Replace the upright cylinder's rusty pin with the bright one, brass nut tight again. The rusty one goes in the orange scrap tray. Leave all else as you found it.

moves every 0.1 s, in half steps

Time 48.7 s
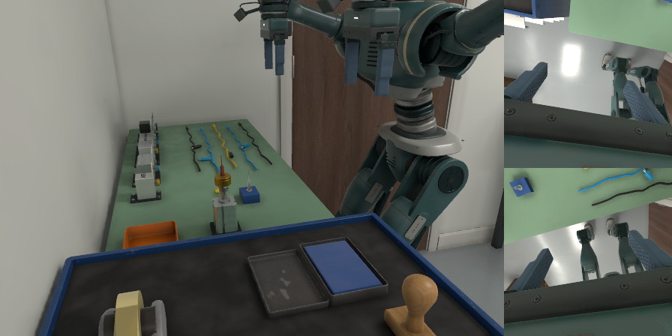C522 R508541516500600501482499598110e513498589 L545536423501600499482501598110e618492418

hold
B501501500
B503505501
B506510502
B509516504
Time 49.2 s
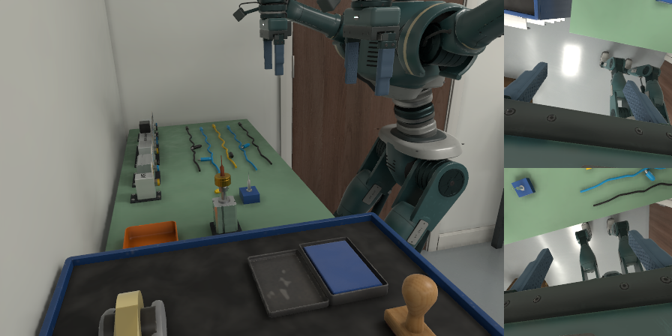C522 R508540514500600501482499598110e513498586 L544535422501600499482501598110e618492416

B512520505
B515525506
B518528506
B520532507
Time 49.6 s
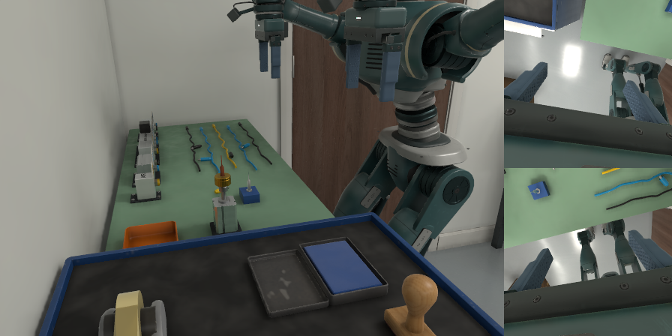C522 R504540501499600501480499598110e508498574 L542536410501600499480501598110e616492405

B521534508
B522537508
B523538508
B524539509
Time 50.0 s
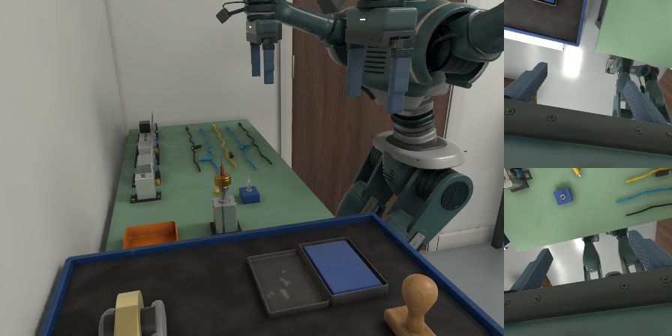C522 R499541482500600501478499598110e501498555 L539536392501600499478501597110e613492389

B524539509
B523538509
B522537508
B521535508
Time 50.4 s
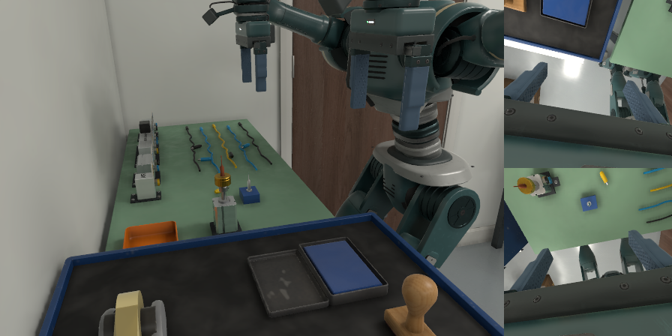C522 R495541464500600501476499597110e494498535 L537536375501600499476501597110e610492372

B519532507
B517528506
B515524505
B513520505
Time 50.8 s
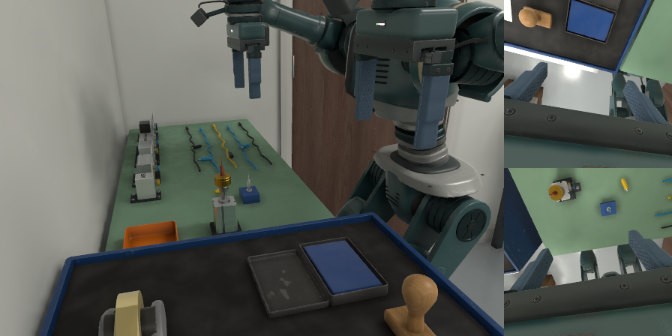C522 R491541446500600501474499596110e490498520 L535536358501600499473501596110e609492358

B510516504
B506511503
B503506501
hold
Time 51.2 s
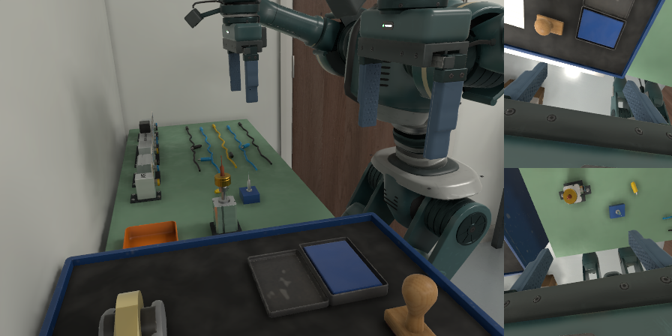C522 R489541440500600501473499596110e488498513 L535536351501600499473501596110e608492353

hold
hold
hold
R500502498500502500488
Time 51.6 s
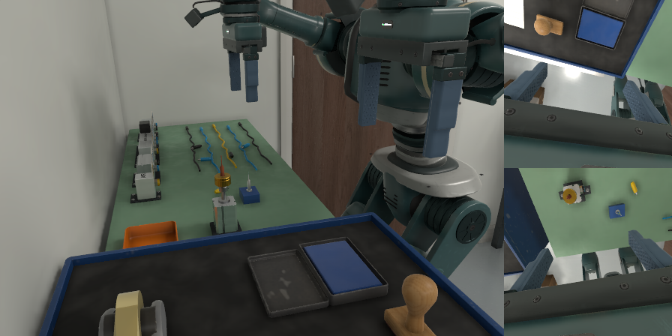C522 R489541440499600501473499596110e488498513 L535536352501600499473501596110e608492353

R492516492500512500500
R482530484500524500474
R476540479500532500500
R476544477500536500477
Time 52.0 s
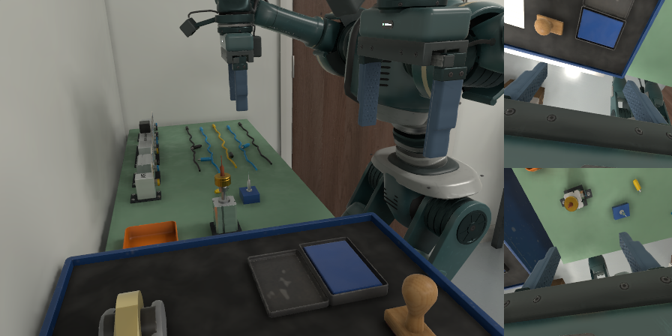C522 R486546437500600501487499599082e487500511 L534536352501600499473501596110e608492353

R475548475500538500500
R473548476498538500479
R476546477498536499500
R476544479500536498491
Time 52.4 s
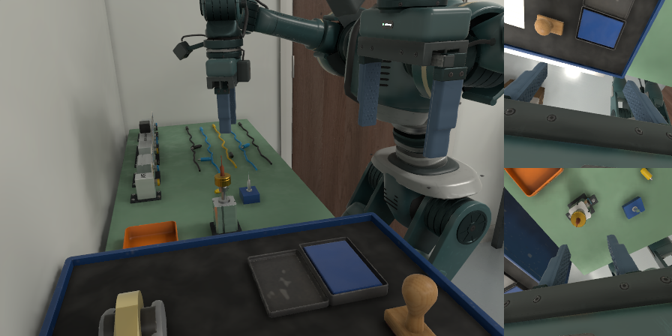C522 R482554433500600500511500599054e487505506 L534536352501600499473501596110e608492353

R479542481500534500500
R484538483500528500500
R489522490498516500500
hold
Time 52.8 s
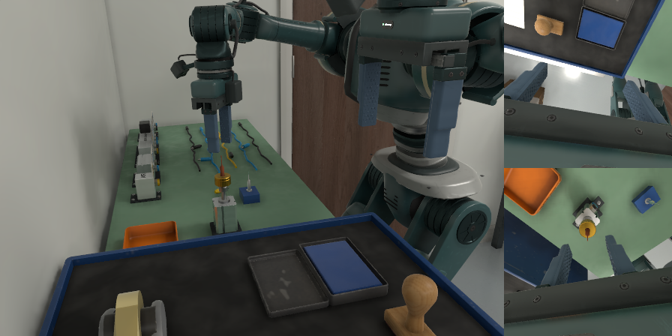C522 R478563429501600500533499595049e488509503 L534536352501600499473501596110e608492353

hold
hold
R502518500502512501497
R502538500502526501494
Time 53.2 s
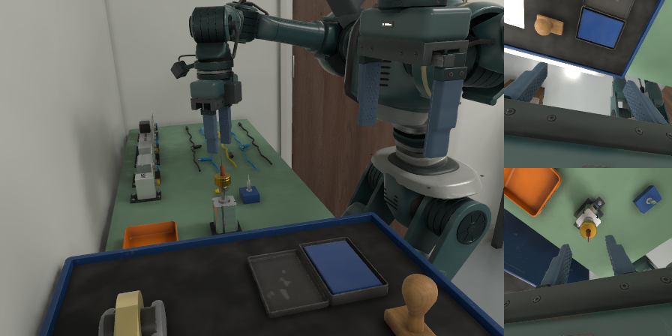C522 R477564429500600500536500593047e488509503 L535536352501600499473501596110e608492353

R504552499502534501500
R502556500500536502500
R500558500500538502500
R500558500500536500497
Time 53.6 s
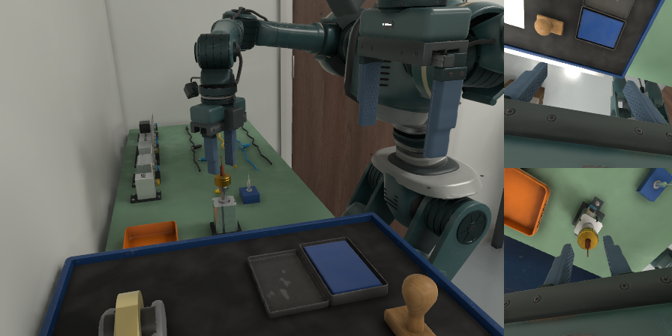C522 R478575429499600501559500581043e487514502 L535536352501600499473501596110e608492353

R500546500500530500500
R500534500500528500500
R500516500498556500500
R500506500498590500500
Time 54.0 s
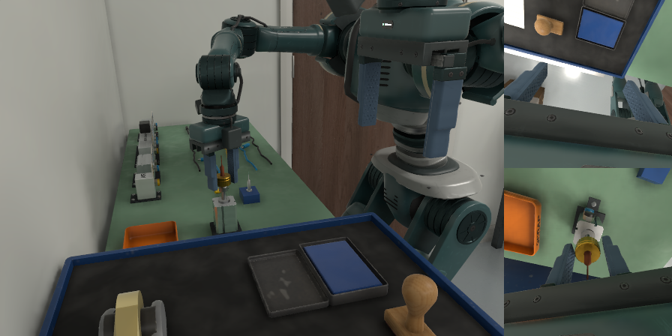C522 R478583429499600502574500567040e487517502 L534536352501600499473501596110e608492353

R500500500498610500500
R500500500500614500500e503484497
R500500500500614500500
R500498500500614500500
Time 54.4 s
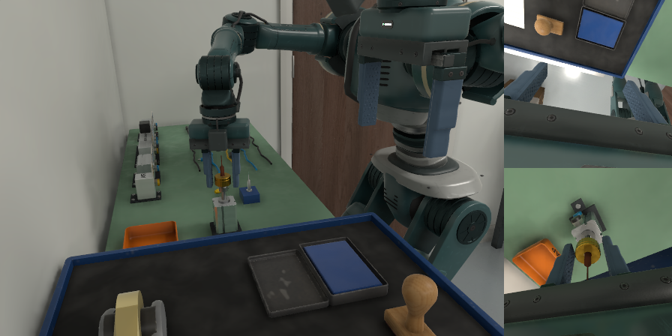C522 R478583429499600501599501486040e487515501 L534536352501600499473501596110e608492353

R500500500498614500500
R500500500500614502500
R500500500500614500500
R501500498498606500500
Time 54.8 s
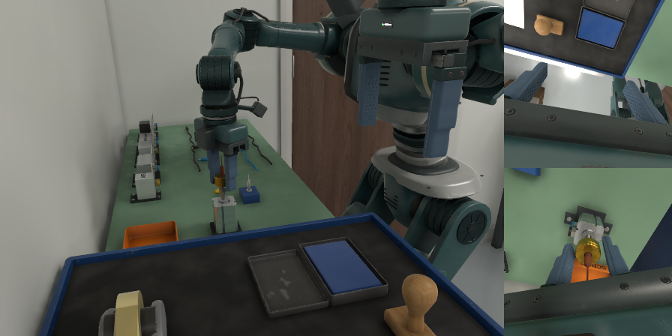C522 R478583429499600501558502418040e488513501 L534536352501600499473501596110e608492353

R500500500498570500500
hold
hold
R500500500502500500460
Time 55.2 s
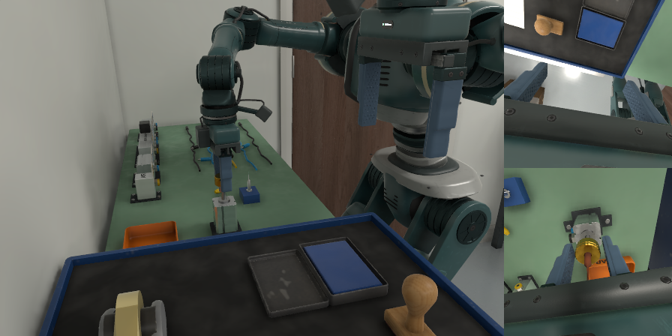C522 R478583429499600501530501405040e488512501 L534536352501600499473501596110e608492353

hold
hold
hold
hold
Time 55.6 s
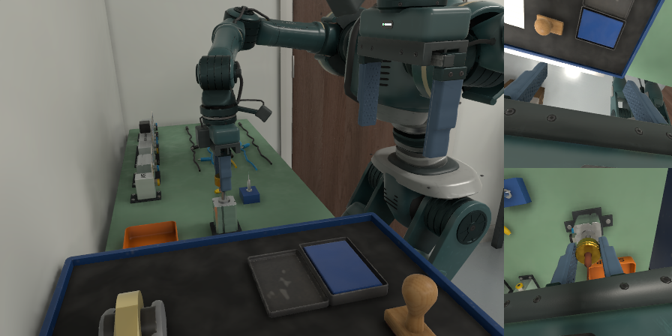C522 R478583429499600502530502405031e488512501 L534536352501600499473501596110e608492353

hold
R500500498500456500500
R500500498500412500500
R500500498500392500500
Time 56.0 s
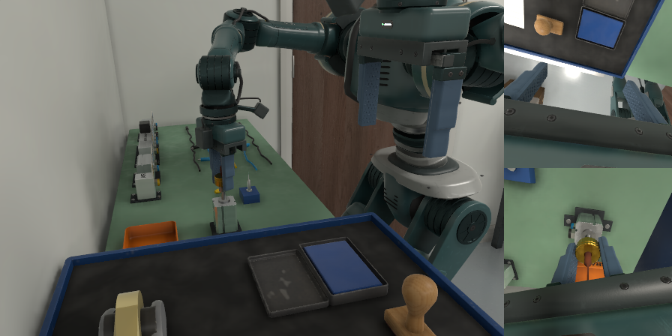C522 R478583429499600501563502423030e488513501 L534536352501600499473501596110e608492353

R502500500502390500500
R500500500502390500500
R500500500502390500500
R500500500502390500500
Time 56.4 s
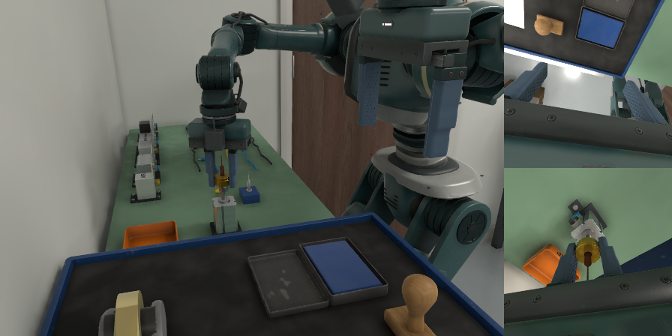C522 R478583429499600501598501480030e487515502 L534536352501600499473501596110e608492353

R500500500502390500500
R500500500502392500500
R500500500502392501500
R500500500502392501500
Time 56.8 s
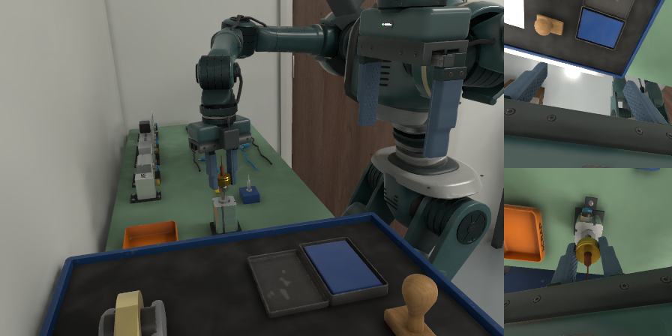C522 R478583429499600501584501555030e487517502 L534536352501600499473501596110e608492353

R500500500502390500500
R500500500502390500500
R500500500502392500500
R500500500502392500500
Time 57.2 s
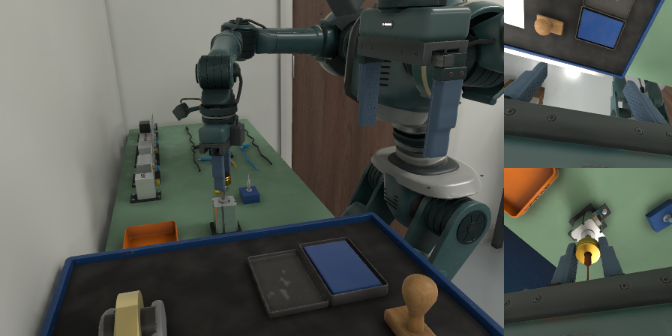C522 R478583429499600500512500599030e487519502 L534536352501600499473501596110e608492353

R500500500502392501500
R500500500502390501500e501498498
R500500500502390501500
R500500500502392501500
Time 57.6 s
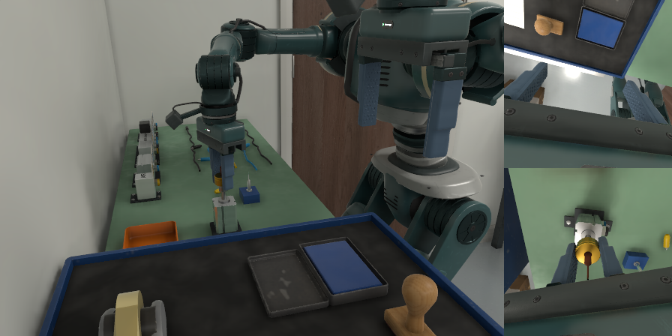C522 R478583429499600500438499579030e486519503 L534536352501600499473501596110e608492353

R500500500502398501500
R500500500502434501500
R500500500502474501510
R500500500502496501509
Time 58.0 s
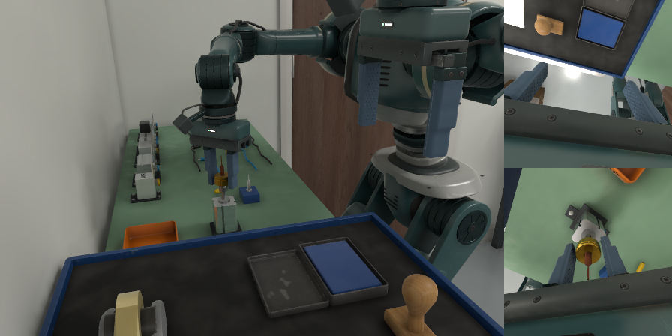C522 R478583429499600501413499549040e486520502 L535536352501600499473501596110e608492353

hold
hold
R500500500500508500500
R500500500500546500500
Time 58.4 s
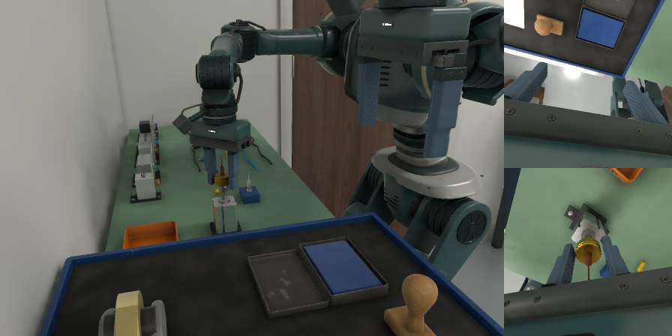C522 R478583429499600501416499554039e487520502 L534536352501600499473501596110e608492353

R500500500500588500500
R500500500500612500500
R500500500498618500500
R500500500499618502500
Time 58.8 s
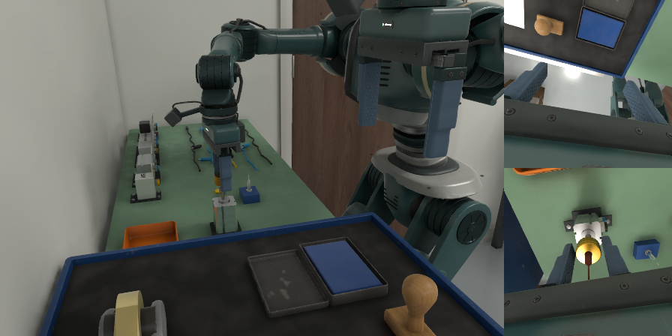C522 R478583429499600501479499598039e487519502 L534536352501600499473501596110e608492353

R500500500500616500500
R500498500500616500500e502490500
R500498500498618500500
R500500500498618500500
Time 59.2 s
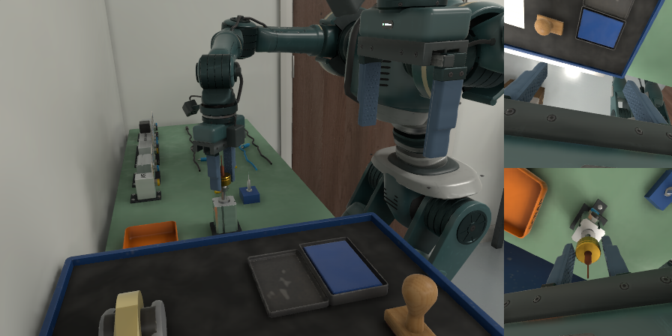C522 R478583429499600501558500581039e487518502 L534536352501600499473501596110e608492353

R500502500500616500500
R500500500500616500500
R502500500498616500500
R500500500498618500500e502484500
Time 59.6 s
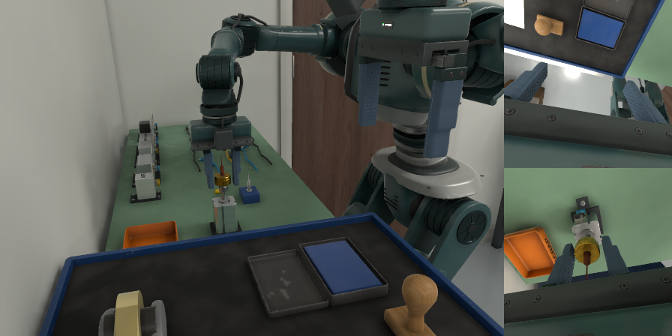C522 R478583429499600501599501512039e487517502 L535536352501600499473501596110e608492353

R498500500500618500500
R500498500500618500500
R502500500500616500500
R500500500500616502500
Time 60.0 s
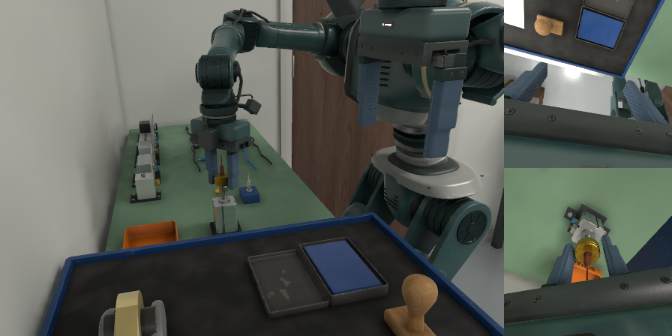C522 R478583429499600501575501434039e488514501 L534536352501600499473501596110e608492353

R500500500500616502500
R500500500498618500500
R500500500498618500500
R500500500498616500500
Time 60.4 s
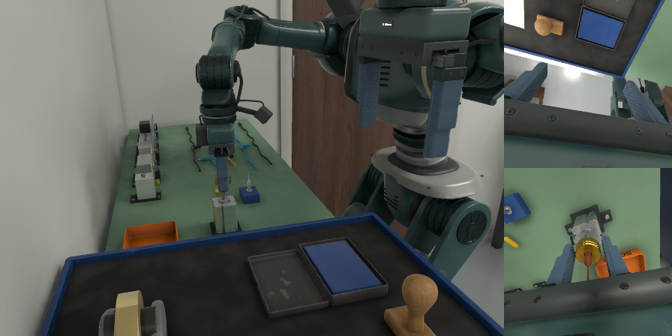C522 R478583429499600501501501400039e488512501 L534536352501600499473501596110e608492353

R502500500500616500500
R500500500500616500500
R500500500500618500500
R500500500498618500500
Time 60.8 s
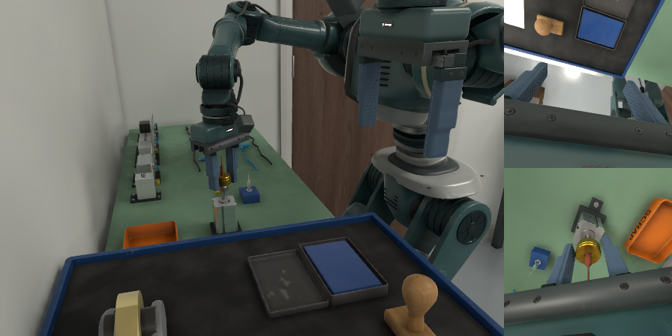C522 R478583429499600501426500432039e489509500 L534536352501600499473501596110e608492353

R500500500498610500500
R500500500500570500500
R500500500
R500500500500504500500
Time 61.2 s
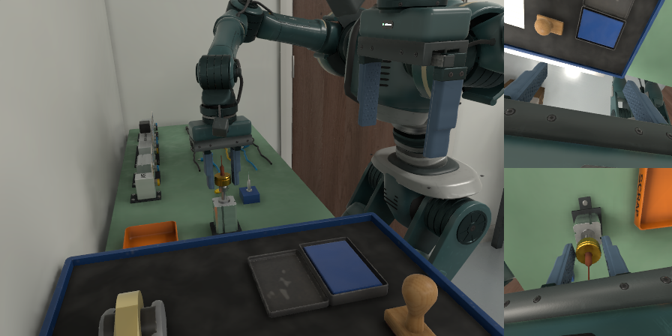C522 R478583429499600501405499468039e490507499 L534536352501600499473501596110e608492353

R500500500500500500460
hold
hold
hold
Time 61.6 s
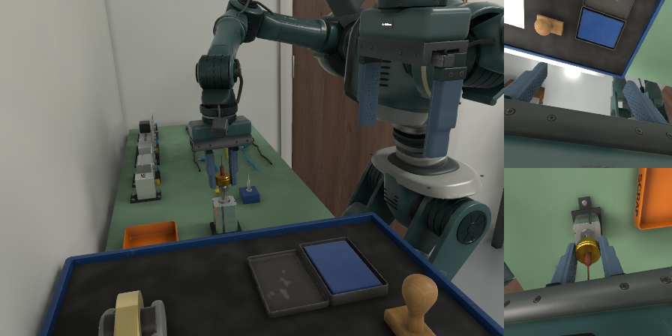C522 R478583429499600501405499468031e490507499 L534536352501600499473501596110e608492353

R502500500500492500500
R502500500500454500500
R502500500500410500500
R502500500502388500500
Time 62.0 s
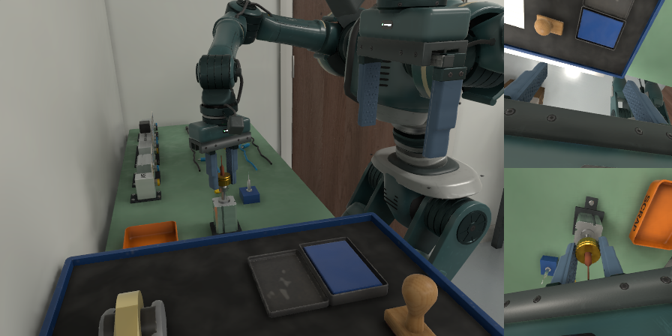C522 R478583429499600501420499440031e489508500 L534536352501600499473501596110e608492353

R500500500502384500500
R500500500502382500500e499506502
R500500500502382500500
R500500500502382500500
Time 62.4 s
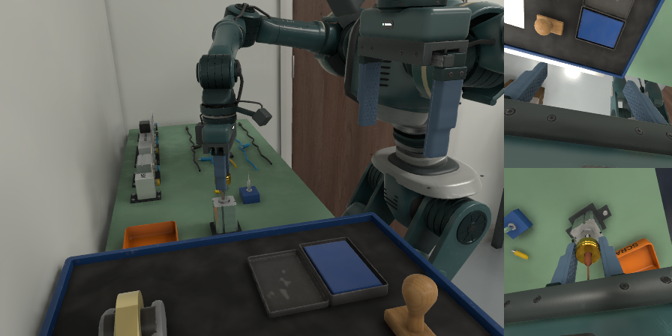C522 R478583429498600501501501400031e488510501 L535536352501600499473501596110e608492353

R500500500502384500500
R500500500502384500500
R500500500502382500500
R500500500502382500500
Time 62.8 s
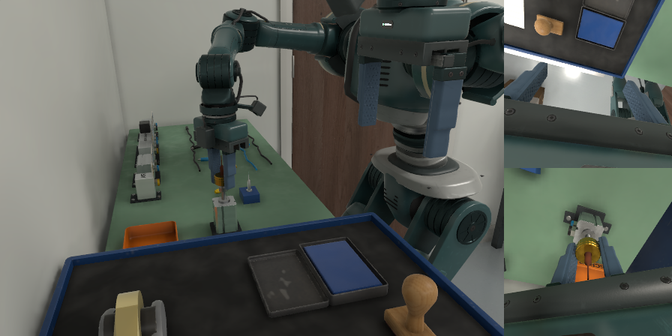C522 R478583429499600500575501434031e487513502 L534536352501600499473501596110e608492353

R500500500502384501500
R500500500502384501500
R500500500502382501500
R500500500502382501500
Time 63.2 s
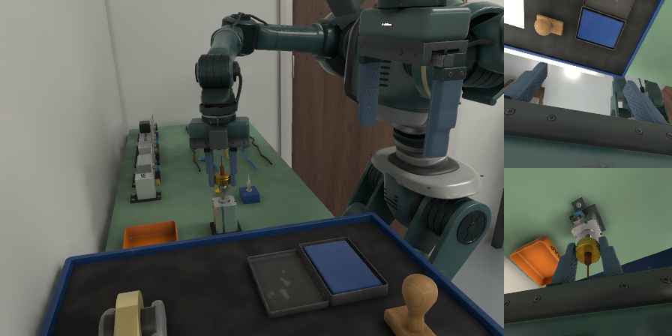C522 R478582429499600501599501511031e487516502 L534536352501600499473501596110e608492353

R500500500502382501500
R502500500502382501500
R502500500500384500500
R502500500500384500500
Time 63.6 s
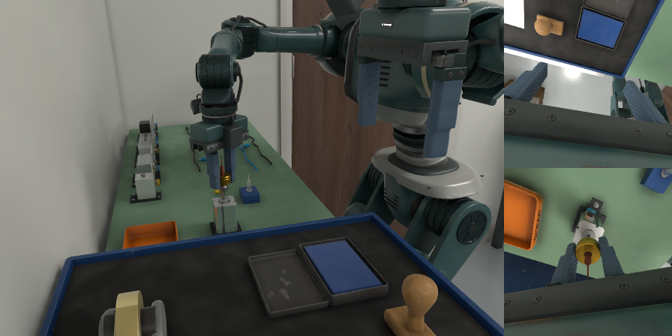C522 R478582429499600501567500575031e487518502 L534536352501600499473501596110e608492353

R502500500500382500500
R502500500502382500500
R502500500502382500500
R502500500502382500500
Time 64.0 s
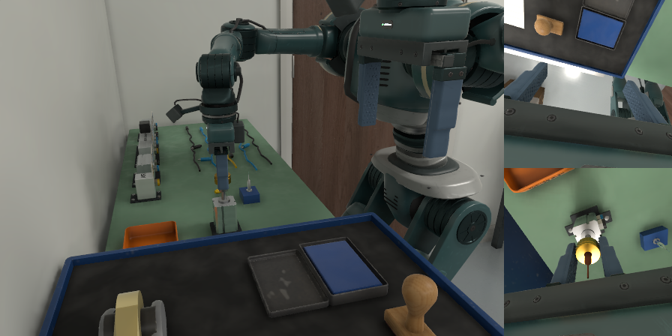C522 R478582429498600501478499598031e486519502 L534536352501600499473501596110e608492353

R502500500502384500500
R502500500502384500500e501496498
R502500500502390500500
R502500500502428500500
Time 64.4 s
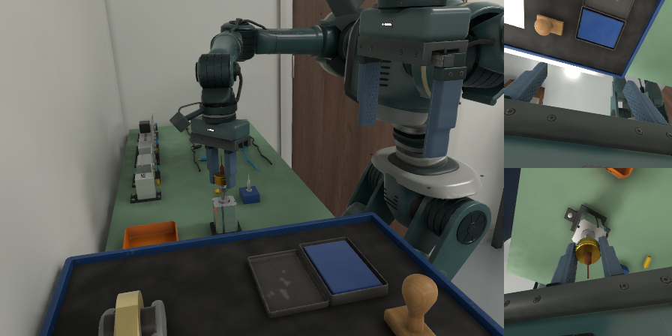C522 R478582429499600500416499554031e486519503 L534536352501600499473501596110e608492353

hold
hold
hold
R500500500502500501510
R500500500502500501508
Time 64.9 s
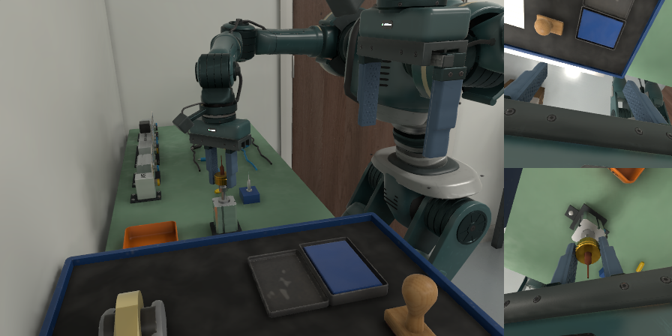C522 R478582429499600501413499549032e486519502 L534536352501600499473501596110e608492353

hold
R500500502500500500500
R500500502500526500500
R498500500500570500500
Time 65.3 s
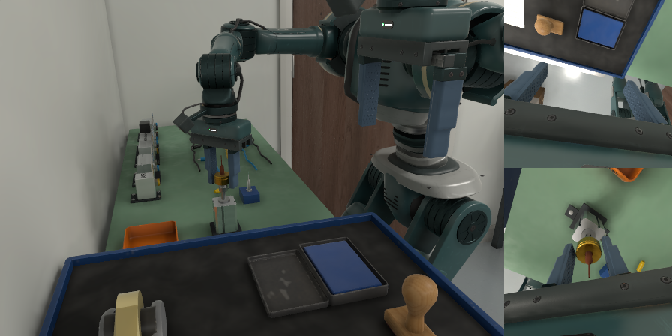C522 R478582429499600501414498550039e487519502 L534536352501600499473501596110e608492353

R498500499500604500500
R500500500498614500500
R500498500498616500500
R500498500498618500500
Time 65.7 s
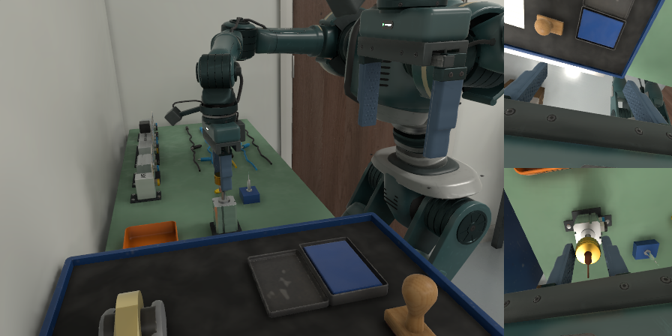C522 R478582429499600501478499598039e487518502 L534536352501600499473501596110e608492353

R500500500500618500500
R500502500500616500500
R500500500500616500500
R500500500498618500500
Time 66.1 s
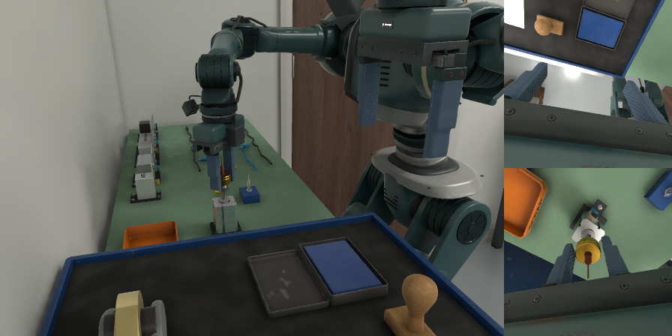C522 R478582429499600501558499582039e487517502 L534536352501600499473501596110e608492353

R500500500498618500500
R500500500500616500500
R500500500500616500500
R500500500500618502500e503486497
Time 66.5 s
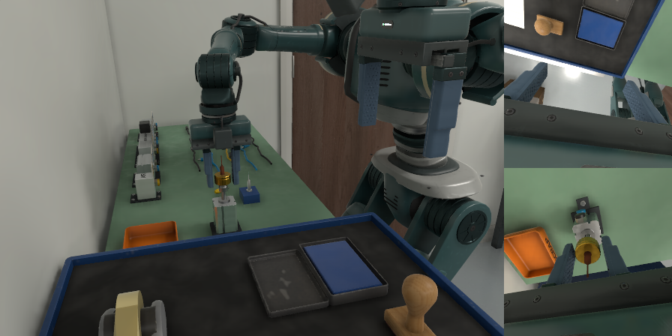C522 R478582429499600501599501512039e487516502 L534536352501600499473501596110e608492353

R500500500499618502500
R502498500498616500500
R500500500498616500500
R500500500500616500500
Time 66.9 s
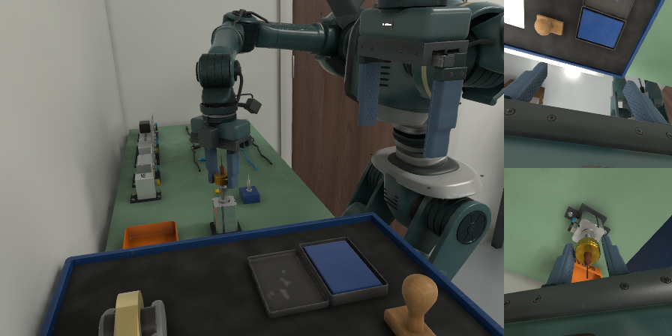C522 R478582429499600501575502434039e487514501 L534536352501600499473501596110e608492353

R502500500500616500500
R500500500500618500500
R500500500498618500500e505480495
R500500500498618500500
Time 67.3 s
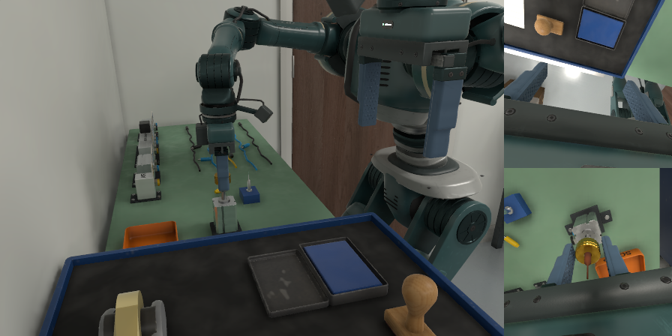C522 R478582429499600501501501400039e488511501 L534536352501600499473501596110e608492353

R500500500500616500500
R500500500500616500500
R500500500500616500500
R500500500498618500500
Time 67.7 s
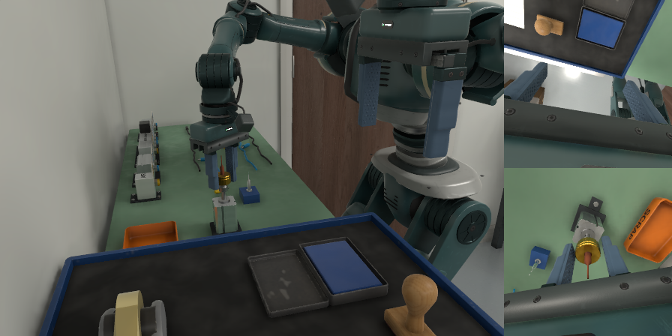C522 R478582429499600501427500432039e489508500 L534536352501600499473501596110e608492353

R500500500498592500500
R500500500500548500500
hold
hold
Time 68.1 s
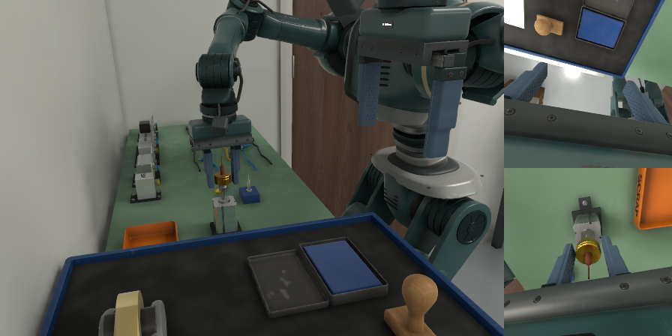C522 R478582429499600501405499469039e490507499 L534536352501600499473501596110e608492353

R500500500500498500461
hold
hold
hold
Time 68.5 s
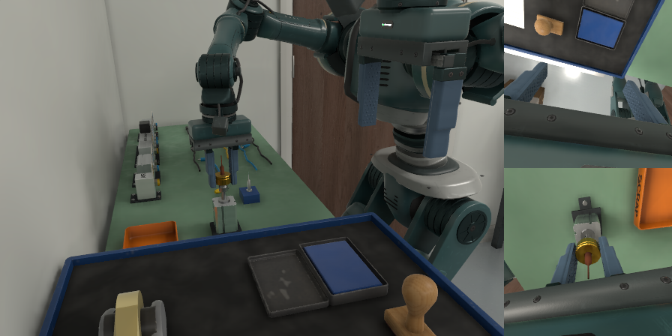C522 R478582429499600501405499468031e490507499 L534536352501600499473501596110e608492353

R500500500500476500500
R500500500500432500500
R500500500502396500500
R500500500502384500500
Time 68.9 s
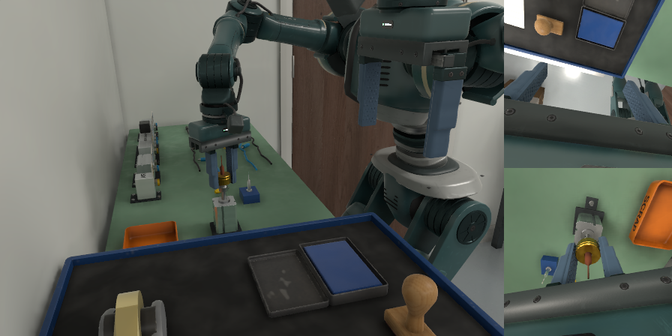C522 R478582429499600501426500432031e489508500 L534536352501600499473501596110e608492353

R500500500502384500500
R500500500502384500500
R500500500502382500500
R500500500502382500500
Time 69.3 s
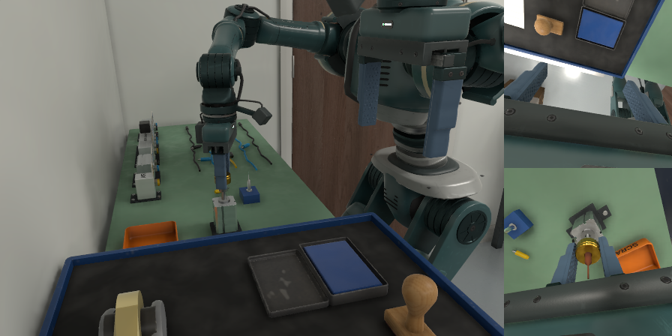C522 R478582429499600501501501400031e488511501 L534536352501600499473501596110e608492353

R500500500502382500500
R500500500502384500500
R500500498502384500500
R500500498502382500500
